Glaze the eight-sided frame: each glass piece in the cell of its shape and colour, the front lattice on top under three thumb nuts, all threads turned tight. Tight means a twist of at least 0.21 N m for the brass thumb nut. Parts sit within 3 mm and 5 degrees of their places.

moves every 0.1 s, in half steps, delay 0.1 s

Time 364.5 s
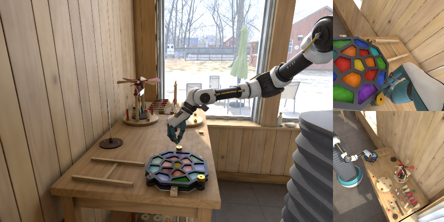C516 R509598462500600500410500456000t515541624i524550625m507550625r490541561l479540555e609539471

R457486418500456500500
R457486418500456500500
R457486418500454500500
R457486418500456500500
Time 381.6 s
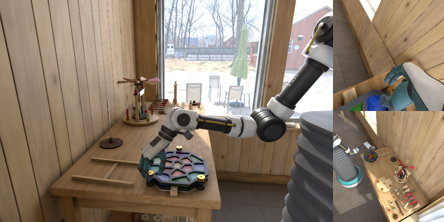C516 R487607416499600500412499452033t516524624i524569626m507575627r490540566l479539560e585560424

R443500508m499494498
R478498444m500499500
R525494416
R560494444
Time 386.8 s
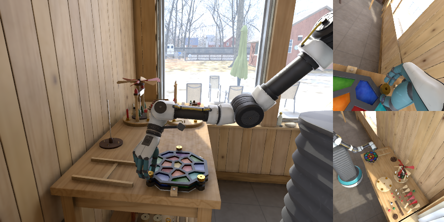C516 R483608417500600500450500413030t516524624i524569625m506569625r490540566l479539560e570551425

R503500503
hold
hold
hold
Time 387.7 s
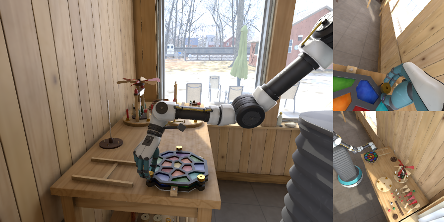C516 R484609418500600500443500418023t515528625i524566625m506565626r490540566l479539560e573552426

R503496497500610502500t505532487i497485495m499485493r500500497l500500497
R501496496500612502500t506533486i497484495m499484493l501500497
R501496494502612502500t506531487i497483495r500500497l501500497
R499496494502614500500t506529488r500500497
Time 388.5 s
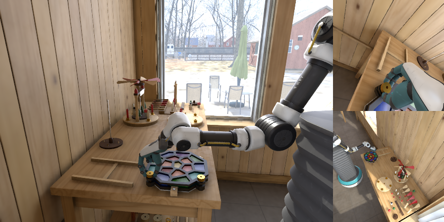C516 R484609418501600500410501543018t514530624i524565625m506562625r491540560l479539554e586563405

R497496497502618500500t505517495i499491498m500494498l500501498
R497496497502612500500t504516495i499492498r499501498
R497494497502602500500t504516495m500495498r499501499l500501499
R498496500500590500500t505515496i499493498
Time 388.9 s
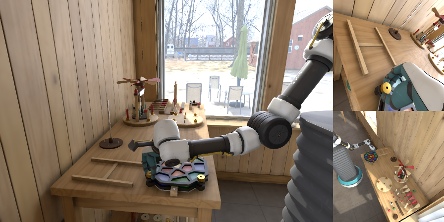C516 R484609417500600500471500596020t514529624i524565625m506562625r490541557l479540552e570552394

R498494500500560500500t505516496r500502499l500501499
Rt506518494i499492497m500494497
Rt506519494
hold
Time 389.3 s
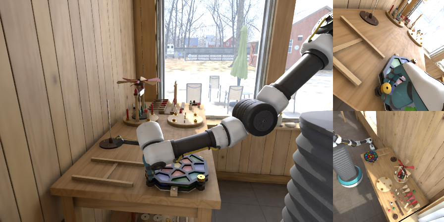C516 R484609417500600500504500600020t514529624i524564625m506562625r490543556l478541551e563545393

Rt506522493i498490497m500492497
R498494500500496500500t503511497i499495499m500496499
R498494500502490500500t499500500i500499500m499500500
R498494500502484500500t500498500i500502500m500502500
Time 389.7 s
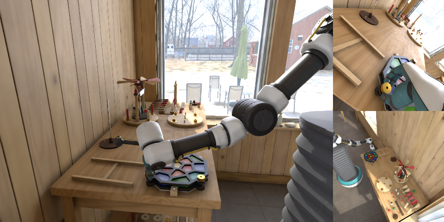C516 R484609417500600500502500600021t513528624i524565625m506563625r490543556l478541551e563546393

R498494500500482500500t500496500i500504500m500504500
R500496500500464500500t501495500i500506500m501507500r500499502l500499501
R500496498500434500500t502496500i500504500m501507500r500497503l500498505
R504498499500406500500m500504500r500498506
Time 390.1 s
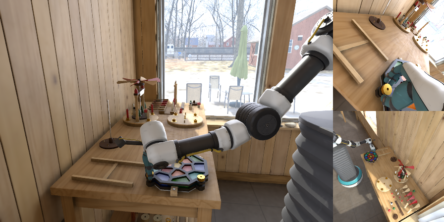C516 R483609417500600500478500598032t514523624i524570625m506569625r490541558l478540552e569552394

R504496499500394500500t501500500r500499504
R504496499500390500500
R502496498500392502500r500500502l501500502
R500496498500392502500
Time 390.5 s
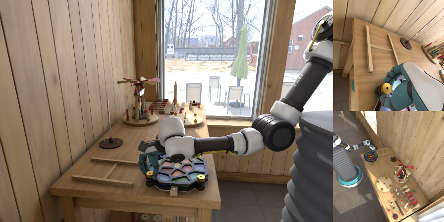C516 R484609417501600500421501561033t515523624i524570625m506571625r490540562l478539556e584562401

R502496500500392500500r500500502
R502496498500390500500r500500502l500500502
R502496498500390500500r500500502
R500498498500392500500r500500502l500500502
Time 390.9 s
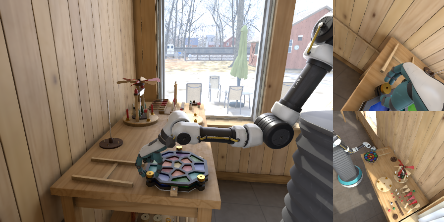C516 R484609417500600501400500504033t515523624i524570625m506571625r490540564l479539558e587564410

R500496498498392500500
R500496498498412500500
R500494498498450502500
R502496498498482500500
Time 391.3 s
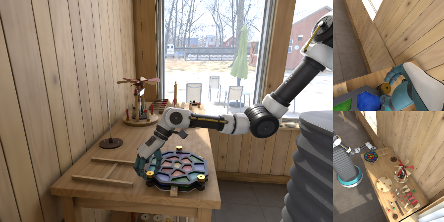C516 R484609417499600501417500445033t515523624i524570625m506571625r490540566l478539560e582559422

hold
R502496498
Rt500505500i500496500m500496500
hold
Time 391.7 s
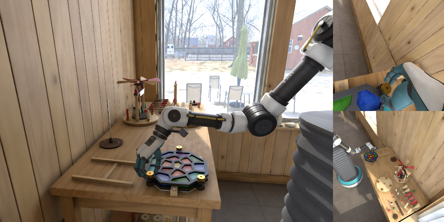C516 R484609417500600500419500441031t515524624i524570625m506570625r490540566l478539560e581558424

R502498498t500505500m500496500
Rt500504500i500496500m500496500
Rt500499500m500496500
Rt500501500i500501500m500501500
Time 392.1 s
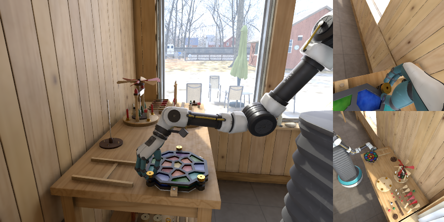C516 R484609417500600500419500442024t515526625i524566625m506565625r490540566l478539560e581558424

Rt502516495i499494498m500495497r500500499l500500499
Rt504531489i498487496m500488495r500500497l501500497
Rt505538482i497482493m499483492
Ri497481493r500500497
Rt505536483m499483492r500500497l501500498
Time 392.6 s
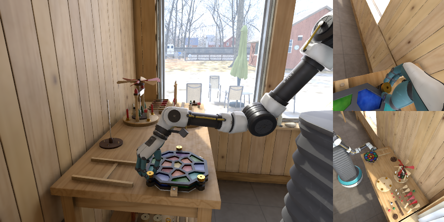C516 R484609418500600500419500442019t515531623i524565625m505564624r490540563l479539557e581558424

Rt504534485m500484493l501500498
R499496496500506500500t504532486i497483494m501485494r500500497l500500498
R501496496500538500500t504530488i497484495m501487495r500500497l500500498
R501496496500572500500t503527490i498486496m501488496l500500498
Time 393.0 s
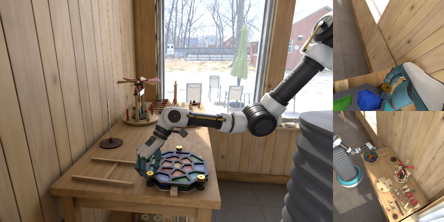C516 R484609417500600500415500448019t515530624i524565625m506564624r491540559l479539554e582559423

R501496496502596500500t503525491i498487496m500489496r500501498l500501498
R500496498502602500500t502523492i498488497m499490496l500501498
R500496498502604502500t503521493i498490497m499491496r499501498
R500496498502604502500t503519494i498491498m499492497r499501499l500501499
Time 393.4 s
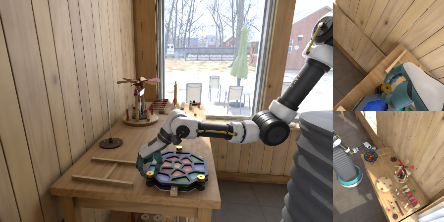C516 R484609417501600500400501500020t514530624i524565625m506564625r491541557l479540552e587563415

R500496498502604500500t503518494i498492497m500493497
R500496498502598500500r500502499l500501499
R500496498502568500500t505519494i499491497
Rt506522493i499490497m500491497
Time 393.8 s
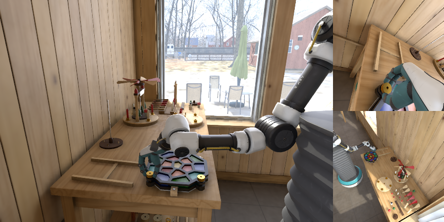C516 R484609417500600500419500559020t512530624i524564625m506564625r490542556l478541551e585562402

Rt508526491i498488497m500489496
hold
R500496500500502500500t509525491
Rt509524492i498489496
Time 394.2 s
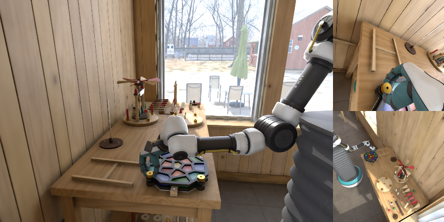C516 R484609417500600500424500565019t512530624i524564625m506564625r490543556l478541551e583561400

Rt509523492i498490496m499491496
R500496500500524500500t509521493i498491497m499492497
R500496500500568500500t509520493
R498496498502580500500t509521493
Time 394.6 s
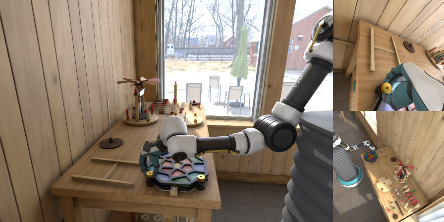C516 R484609417500600499436501577019t512529624i524564625m505563624r490543556l478541551e581560398

R498494498502554500500
R500496500502522500500
hold
hold
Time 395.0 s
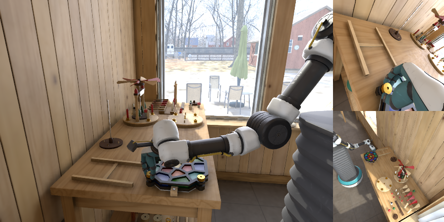C516 R484609417500600500456500590019t513529624i524563625m505564625r490543556l478541551e576557395

R502496502500494500500t506517495i498493498m500493497
R502496502500488500500t502506499i499498499m500498499
R502496502500484500500t500499500i500501500m500501500
R502496500500478500500t500497500i500503500m500504500
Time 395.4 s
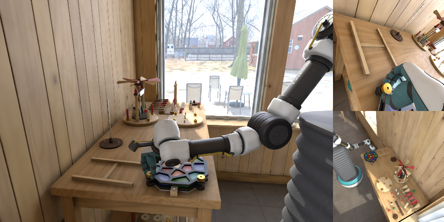C516 R484609417500600500450500587022t514528624i524564625m505564625r490543556l478541551e577557396

R502496500500454500500t500496499i500505500m500506500
R502498498500426500500t501495499i500506500r500498504l500499504
R504496499500408500500t501496500m501503501r500499503l500499503
R504496499500404502500r500498507l501498506
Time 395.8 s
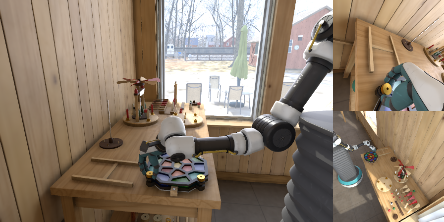C516 R484609417501600500420501560033t514522624i524570625m505570625r490542559l478541553e584562401

R502496498500404502500t501500501r500500504l500500503
R500496498500404500500r500500504l500500503
R500496498500402500500r500500502l500500502
R502496498500408500500r500500502
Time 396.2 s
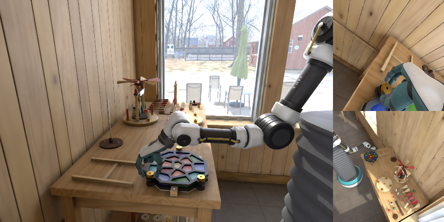C516 R484609417500600500400500501033t515522625i524571625m506570626r490541564l478540557e587563412

R502496498500438502500
Rr500499502l501500501
hold
hold
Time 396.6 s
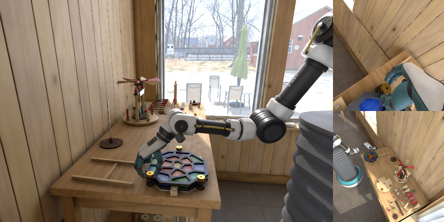C516 R484609417499600500403500474033t515522625i524571625m506570626r490541565l479540559e586562418

R502498498500500500500l500499501
hold
hold
Rt500506500i500491501m500494500
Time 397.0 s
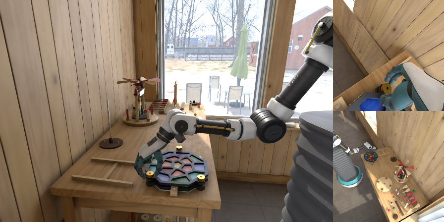C516 R484609417500600500403500474033t515522625i524571625m506570626r490540566l479539560e586562418

hold
Rt500506500i500495500m500494500
Rt500502499i500498499m500499499
Rt501510497i499495498m500496498r500500499l500501499
Rt501511497i499494498r500500497l501501498
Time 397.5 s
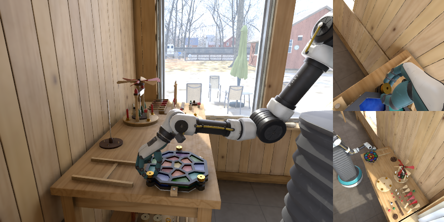C516 R484609417500600500403500474024t515526625i524565626m506565625r490540566l479539560e586562418

Rt501513497i499493498m500495498l501500497
Rt501510498r500500497l500500497
Rt501511498r500501498
Rt501512497i499492498m500495498l500501499
R502496498500520500500t501513497m500494498r500501498l500501499
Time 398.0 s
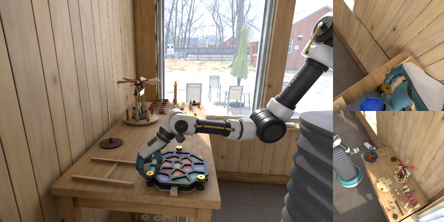C516 R484609417500600500403500474021t515528624i524564625m506564625r490540562l479539556e586562418

R502496498500554500500t501514496i498491498
R502496498500586500500t502515496m500494498l500500499
R500496498500600500500t503516495i498491497m500493497r499500499
R500496498502604500500t506517495i498490497m499492497r499501499l500500499
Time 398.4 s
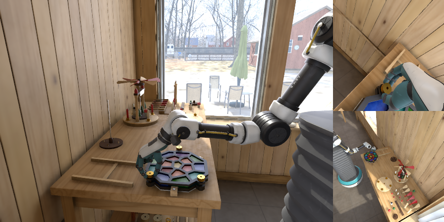C516 R484609417500600500401500510020t512529624i524563626m507564625r490541561l478540555e587564409

R502496500502604500500t508518495m499491497r500501498l500501499
R502496500502584500500t510519494m499490496r500501498l501501498
R502496500502548502500t511520494i498489497r500501498
R500496498502518500500t512521493i497488496r500501498l500500498
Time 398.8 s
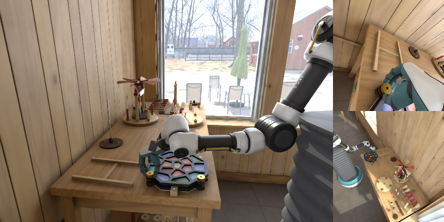C516 R484609417500600500421500561019t509529624i524563625m506563625r490542559l478541554e584562401

Rt513520494i497489496m500493497r500501498
R500496498500502500500t513519495i497490497l500501499
Rt513517495m500494498l500501499
Rt514517495i498491497
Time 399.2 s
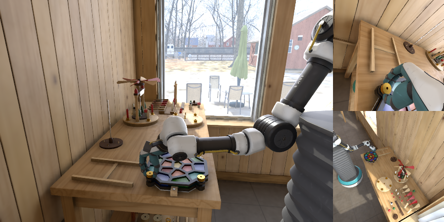C516 R484609417500600501426500567019t510529624i524563625m506563624r490543557l478541552e583561400

R500496498500508500500t510516495m499495498r500500499
R500496498500546500500t507516496
R500496498500580500500
R502496498500572500500t506517495m500494498
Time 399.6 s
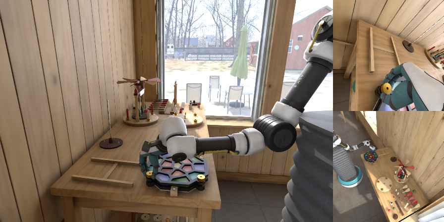C516 R484609417500600500437500578020t518529624i524562625m505564625r490543556l478542551e578558397

Rt502517495m500491497
Rt498514495m500489496
hold
Rt497514496
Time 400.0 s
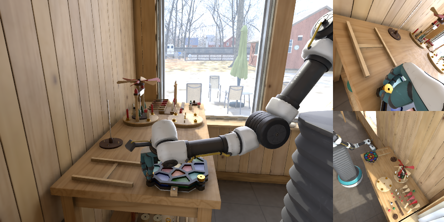C516 R483609417499600500457500591016t521532624i524560625m506565625r490543556l478542551e575556395

R508496502502498498500t498507498i499496499m500495498
R508496502502492498500t500501500i500499500m500501500
R508496502500486498500t500498500i500502500m500502500
R508498502500482500500t500496500i500504500m500504500
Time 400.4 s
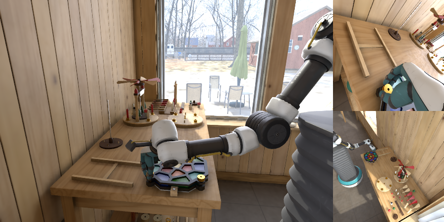C516 R483609417499600500456499590018t522530624i524561625m506565625r490543556l478542551e576556395

R506498501500464500500t497494500i500508500m500506500r500499502l500499501
R504500501500434500500t494494500i500509500m500504500r500497503l501498505
R504498501500408498500t494495500i500506500r500498506l500499503
R502496498500396500500t496498500i500502500m501500500r500499504l501499506
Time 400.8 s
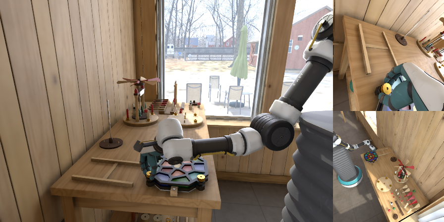C516 R484609417500600500431500572032t519524624i524570625m506571625r490541558l478540554e583561400

R502496498500414502500t498500500l501499504
R500496498500452502500r500500502
Rr500500502l500500502
R501496496500498500500t499500500r500500502l500500502
